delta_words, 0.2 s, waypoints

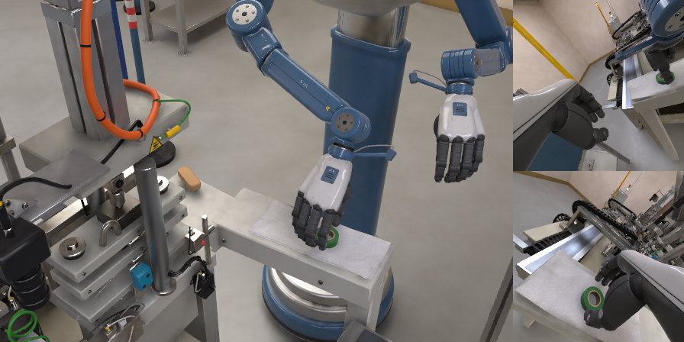R 176 1047 1050, -2 100 -2, -52 -3 -86, 75, tips 21 18 176, 30 115 178, 6 114 178, -18 114 173, -39 117 155. L 465 934 1149, -4 98 -20, 16 21 97, 24, tips 21 -43 177, 30 -89 178, 6 -89 178, -18 -90 173, -39 -92 155. Camera 1087, 0 63 78, 100 1 0

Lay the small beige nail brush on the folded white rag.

R left 4 up 16 away 3 cw 2 close 1t500500500i500500500m500500500r500500500l500500500 L right 0 close 1t500500500m500500500r500500500l500500500
